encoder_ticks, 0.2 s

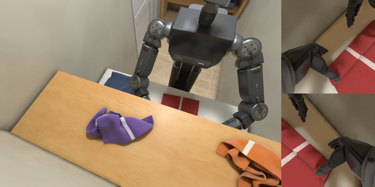R joints 42 12 -59 69 27 -60 38, 572 -7 61, -14 5 -99, 96 24 -12, 81, tips 12 -10 103, 18 88 105, 3 87 105, -10 88 102, -23 84 88. L joints 41 34 -63 85 33 -56 47, 553 148 60, -13 -7 -99, -99 9 12, 81, tips 13 10 103, 17 -87 105, 3 -89 105, -11 -89 102, -24 -85 88. Torso joints 840. Base. Camera 686 -35 1009, -41 -22 -89, -37 93 -6
2528,2179,1379,2837,2355,1370,2476,81,12,-10,103,18,88,105,3,87,105,-10,88,102,-23,84,88,2510,2439,1334,3014,2428,1406,2577,81,13,10,103,17,-87,105,3,-89,105,-11,-89,102,-24,-85,88,840,0,0,2048

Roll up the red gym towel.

2528,2170,1377,2811,2354,1387,2470,63,12,3,104,18,75,105,3,75,105,-11,76,102,-23,77,91,2508,2430,1332,2992,2426,1421,2572,61,13,-4,104,17,-76,106,3,-77,105,-11,-77,102,-23,-74,91,840,0,0,2048
